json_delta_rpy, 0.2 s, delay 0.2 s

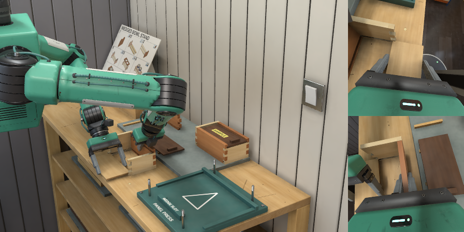R 498 91 51, -10 60 -80, 99 17 1, 12. L 363 37 19, 12 -63 -77, -98 -18 -1, 93. Base. Camera 46 -1525 861, 31 87 -38, 94 -35 -2

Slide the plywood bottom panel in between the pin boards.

{"right": {"grip": 0.00}, "left": {"position": {"x": 18.2, "y": 3.7, "z": 0.0}, "grip": 0.75}}
